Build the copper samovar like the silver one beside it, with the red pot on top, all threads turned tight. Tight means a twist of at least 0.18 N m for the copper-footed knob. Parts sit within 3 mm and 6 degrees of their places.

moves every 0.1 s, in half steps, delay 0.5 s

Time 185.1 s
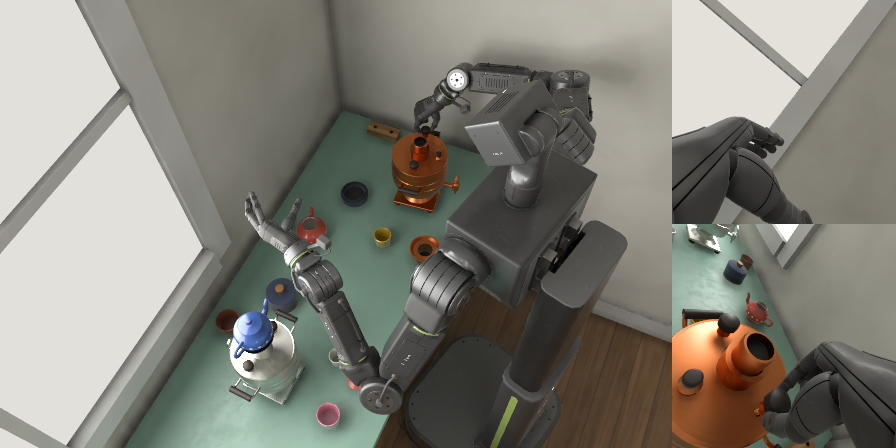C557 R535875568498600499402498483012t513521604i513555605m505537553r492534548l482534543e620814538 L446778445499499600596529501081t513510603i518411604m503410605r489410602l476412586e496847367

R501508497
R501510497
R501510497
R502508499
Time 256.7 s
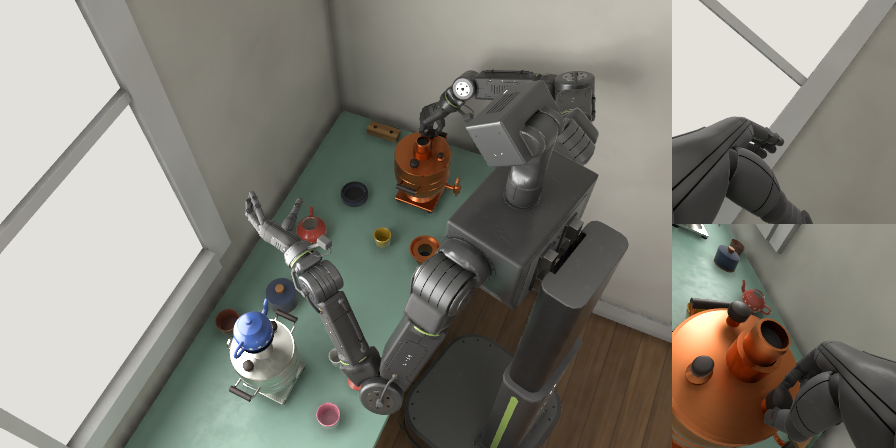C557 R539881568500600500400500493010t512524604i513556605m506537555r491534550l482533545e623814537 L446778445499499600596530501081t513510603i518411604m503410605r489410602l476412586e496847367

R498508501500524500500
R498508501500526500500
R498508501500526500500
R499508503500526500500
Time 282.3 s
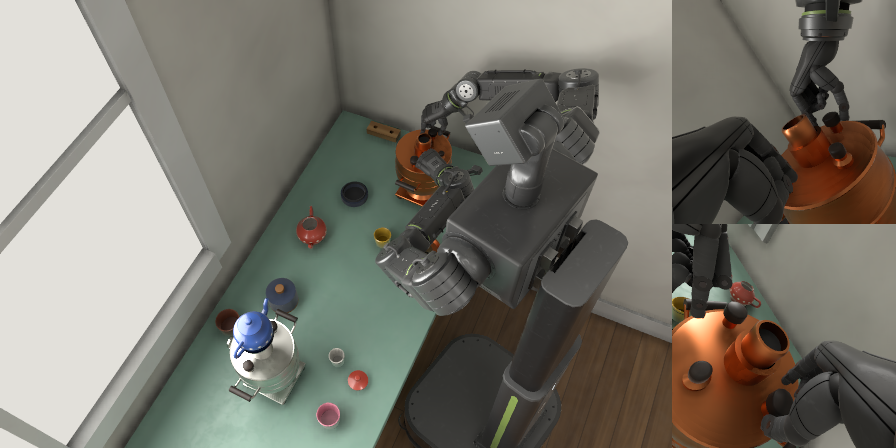C557 R540881569500600500400500503020t513521604i512570608m505537561r492534555l482533549e625812537 L536880539489587548553546429000t517463567i515460604m505463562r492466556l481467550e511842439

Rt501517496i501492501m500500499r500500499l500500499 L501506496
Rt503535488i502471499m500500497r500500497l501500498 L501506496
Rt506544477i505454490 L499506496
R496496495500500500500t505540478m500500497l501500498 L499506498e499492509
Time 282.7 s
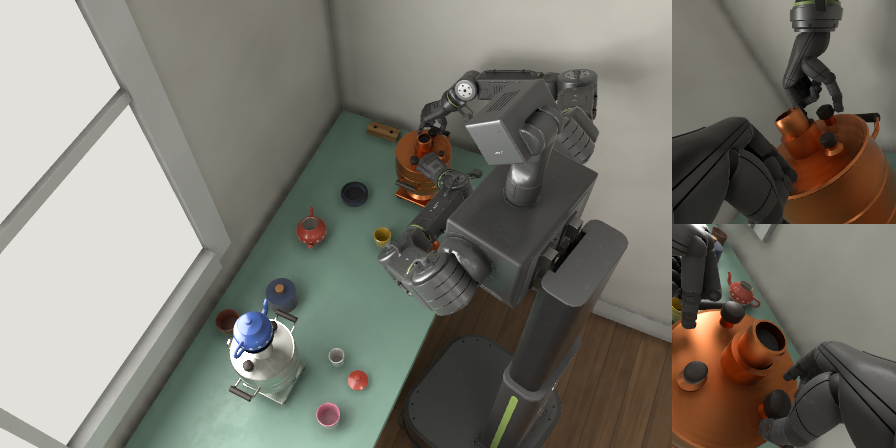C557 R540880570499600500400499503030t513514605i511577607m505537562r492534556l482533550e625812537 L536884539489587548553546429000t517463567i515460604m505463562r492466556l481467550e511841440

Rt500493502i499502498m500500502r500500502l500500501
Rt499485503i497508497m500500503r500500502 L497504497
Rt500483502i497508496
Rt500486501i498507498
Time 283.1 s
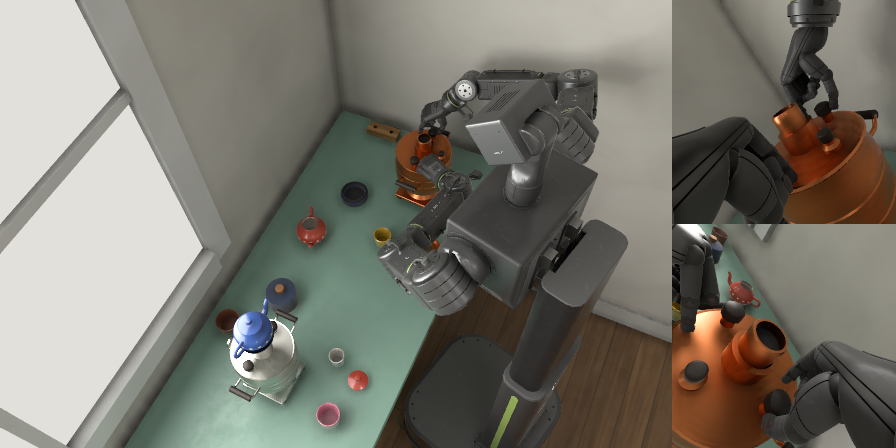C557 R541881570500600500400500503012t513524603i512560608m505537560r492534554l482533549e625812537 L537885539489587548553546429000t517463567i514460605m505463562r492466556l481467550e511841440

R502498499t500497500i499502500
Rt500503499i500499501
hold
hold
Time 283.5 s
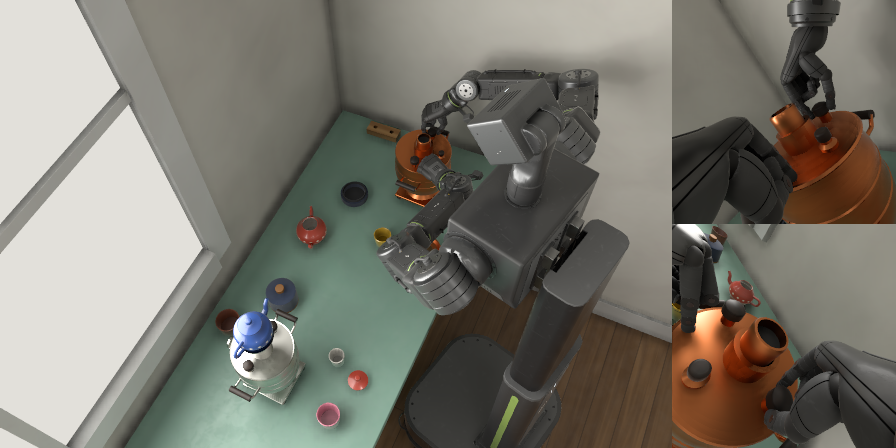C557 R540880569500600500400500503019t512518605i513562606m505537562r492534555l482532549e625812537 L537885539489587548553546429000t517463567i514459605m505463562r492466556l481467550e510840441

Rt500501500 L497506497
L499508496
L499510496i500502499
L499512498e501494508
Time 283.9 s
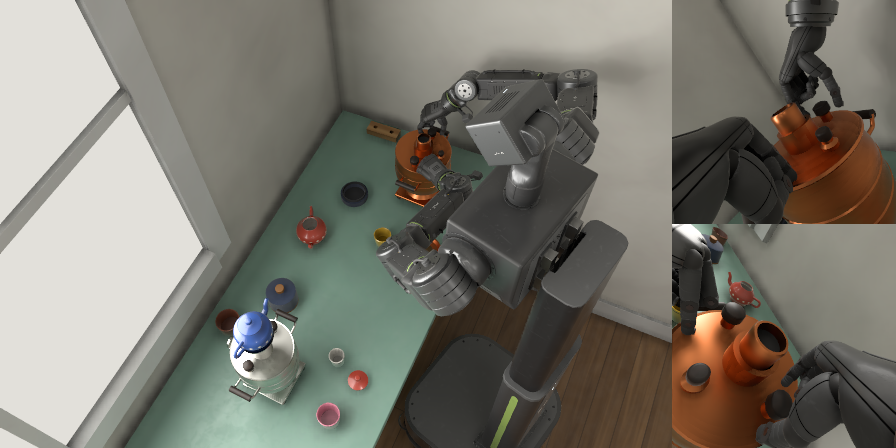C557 R540880569500600500400500503027t513512605i512566605m505537562r492534555l482533550e625812537 L537885539489587548553546429000t517463567i514459605m505463562r492466556l481467550e510840441

L497512499e501492510
L497514499i501504499
Li501505498
hold
Li501504499
Li500504499
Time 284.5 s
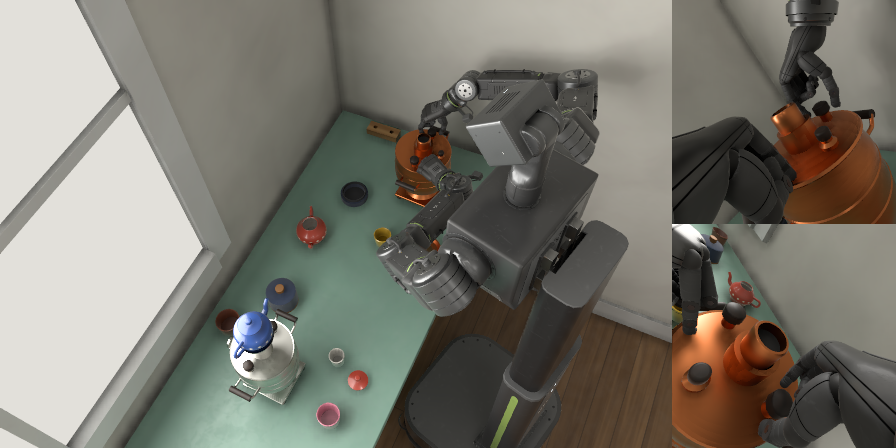C557 R540880569500600500400500503025t513514604i513565605m505537562r492534555l482533550e625812537 L537885539489587549553547429000t517463567i514457605m505463562r492466556l481467550e510839442

Li501506498
Li501507498
Li501508497
Li501507497
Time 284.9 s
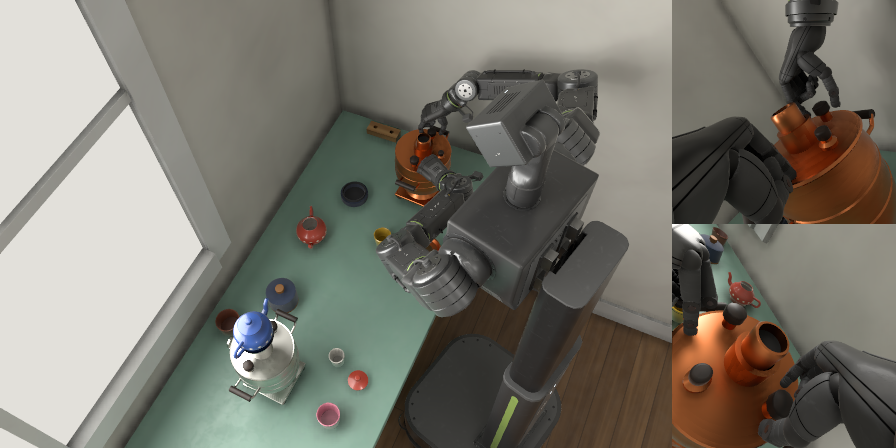C557 R540880569500600500400500503025t513514604i513565605m505537562r492534555l482533550e624812537 L537885539488587549553547429000t517463567i514457605m505463562r492466556l481467550e510839442

Rt500502500i500497500 Li501508497
R499500503500494500500t500506500i500495500 Li502510497
R498500505499490498500t501521495i502480495m500500498r500500499l500501499 Li502512496
Rt500503500i500497500m500500501r500500501l500500501 Li502510496
Rt500496501i500504501m500500501l500500501 Li501510496
